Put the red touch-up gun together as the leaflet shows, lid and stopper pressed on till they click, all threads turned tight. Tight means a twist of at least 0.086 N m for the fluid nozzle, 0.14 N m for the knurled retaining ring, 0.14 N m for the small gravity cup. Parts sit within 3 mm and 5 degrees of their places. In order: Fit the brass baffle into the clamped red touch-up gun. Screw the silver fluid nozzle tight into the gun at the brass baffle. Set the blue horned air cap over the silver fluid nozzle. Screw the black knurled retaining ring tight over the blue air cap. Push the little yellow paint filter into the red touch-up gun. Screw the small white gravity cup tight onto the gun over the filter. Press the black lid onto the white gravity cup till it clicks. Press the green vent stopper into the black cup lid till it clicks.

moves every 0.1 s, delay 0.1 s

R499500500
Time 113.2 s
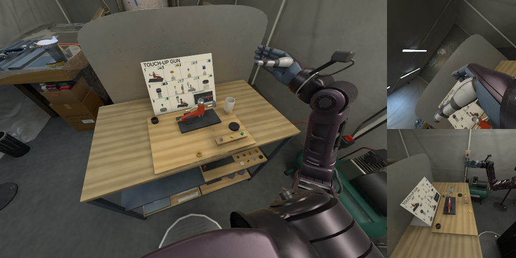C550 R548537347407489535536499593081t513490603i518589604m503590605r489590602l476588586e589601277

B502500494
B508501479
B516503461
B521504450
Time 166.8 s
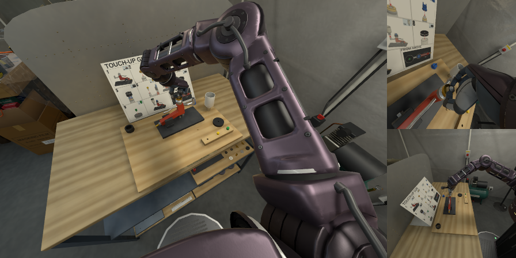C551 R486588368500600499565500576008t514524590i515552592m506537554r492534548l482533544e526518316

R500500499500450500500t500499500i499503500m500500501r500500501l500500501e551504506
R499499499500449501500i500502500m500500505r500499502l501499502e558520510
R499499500500449501500m500499506r499499505l501499504
R500499500500449500500m500500505
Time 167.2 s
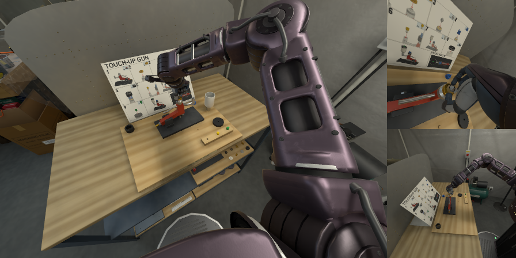C551 R485588368500600499502501600012t514522590i514556591m506537557r492534550l482533545e546523318

R499499499500450500500m500500504l500500502
R498499499500451501500r500500502l500500501
R499500500500453501500l500500501
R499500500501453500500t500504500i500495500r500500502l500500502
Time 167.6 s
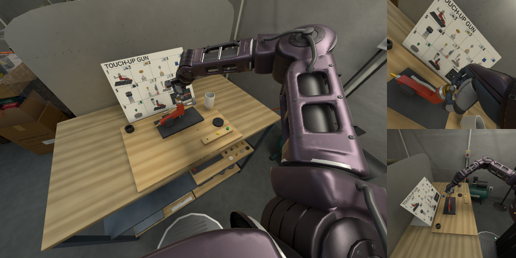C551 R485588368501600499437501578012t514522590i515557591m506536562r492533554l482532548e558531319

R499499500501452500500e505538507
R499499499500460501500
R499500499500477501500t500498500i501495500
Ri501495500
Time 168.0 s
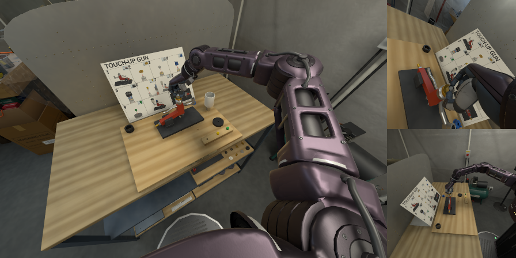C551 R485588368500600500404500530006t514525590i515552592m506536562r492533556l482532550e558542321

Ri500499500
Rt500502499i500498498r500500499l500501499
Rt501506499i501496497m500500498r500500498l501500498
Rt501507498i501494497m500500497r500500497l501500498
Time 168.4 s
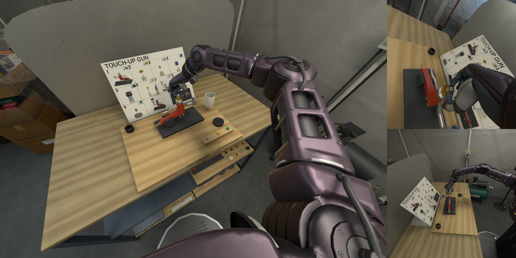C551 R484588368500600500404500529006t514525590i515550591m506537561r492533555l482533549e558542321

Ri501494497l501500498
Rt500507498i501492497m500500497r500500498l501500498
R500499498500508500500r500500498l501500498e503491498
R500500499500526499500m500500497r500500498l500500498
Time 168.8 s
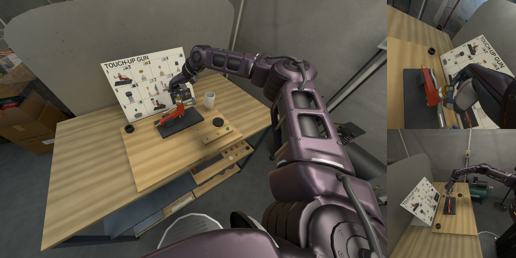C551 R484588368500600500405500532005t514526590i515550592m506537558r492533552l483533547e558541321

R501500499500540499500r500500498l500500498e502468493
R501500498500545500500t501507497m500500497r500500498l500500498
R501501498500547500500e493482497
R501501498500550500500m500500498r500501498l500501499
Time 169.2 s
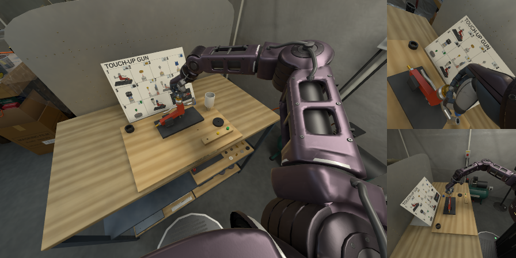C551 R485588368501600500438501579004t515526590i515550592m506537554r492533550l482533545e557530319

R501501498500554500500
R500501497500558500500e462488503
R500501497500559500500m500501499r500501499l500501499e452486501
R499501497500559499500e441482496
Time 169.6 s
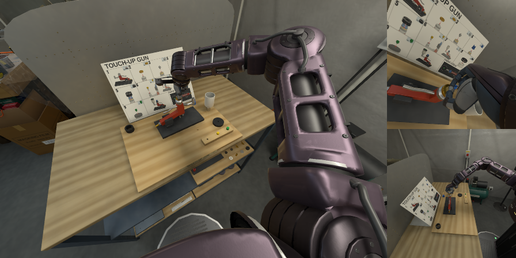C551 R485588368500600499501501600004t515526590i515550592m506537553r492534548l482534544e544525319

R500501497500559499500e433480490
R499500497500551499500t500504499i501496498e441489489
R499500497500534499500t500501500i500499500e460497492
R499500498500507500500t500498500i500502500m500499500l500500501
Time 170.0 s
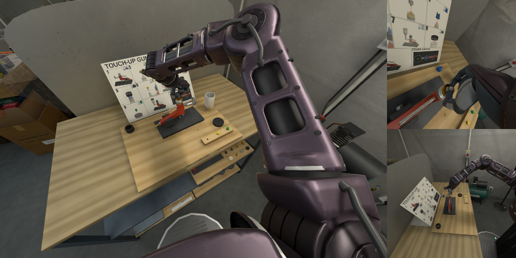C551 R486588368500600500568500574005t515526590i515550592m506538553r492535548l482534543e523520316

R500500499500477500500t500496500i499504500
R500500499500457500500t500495501i499505500
R500499498500448500500t500496500e551501506
R499499499500446500500t500499500i500503500m500500504r500499502l500500501e559517509
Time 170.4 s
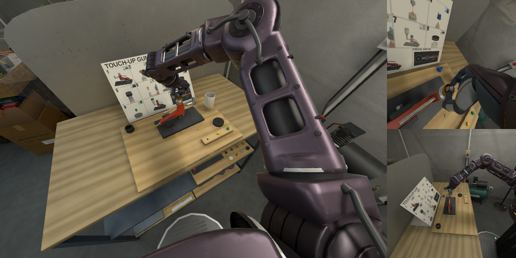C551 R485588368501600499530500595012t515521591i514555592m506537553r492535548l482534544e535518317

R499499500500447500500m500500506r500499505l500500503
R499499500500447501500m500501506l501499504
R499499499500447501500m499500505
R499499500500449501500m499500504r500500502l500500502
